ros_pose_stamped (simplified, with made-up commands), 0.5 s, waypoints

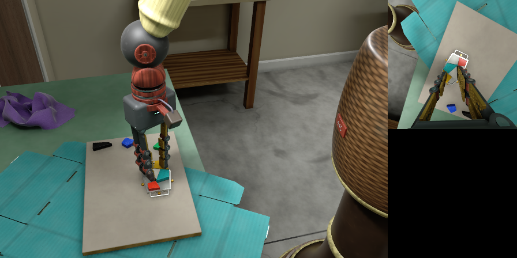R 620 101 47, 0 1 -100, 75 66 0, 31. Camera 516 671 584, 3 -79 -61, -100 -4 0
pose: {position: {x: 0.6203, y: 0.1012, z: 0.0474}, orientation: {x: -0.413, y: -0.911, z: -0.003, w: 0.001}}
gripper: {position: 0.0310}

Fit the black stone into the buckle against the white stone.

pose: {position: {x: 0.6223, y: 0.1000, z: 0.0559}, orientation: {x: -0.413, y: -0.911, z: -0.003, w: 0.001}}
gripper: {position: 0.0326}
